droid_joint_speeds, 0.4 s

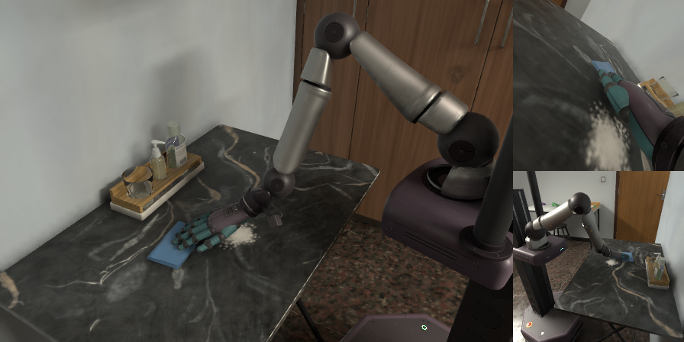R joints -10 62 28 108 -10 -28 -32, 457 353 719, 14 16 -98, 53 82 21, 31, tips 56 104 74, 27 145 96, 4 155 100, -18 145 97, -40 123 85. Torso joints 627. Base. Camera -175 869 1483, 58 -60 -54, -72 -69 0

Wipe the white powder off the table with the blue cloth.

[0.44, 0.02, -0.03, 0.45, -0.47, -0.24, -0.04, 0.81, 0.000, 0.000, 0.000, 0.002, -0.004, 0.003, -0.001, -0.007, 0.005, 0.002, -0.004, 0.003, 0.000, 0.000, 0.000, -0.001, 0.000, 0.000, 0.000]
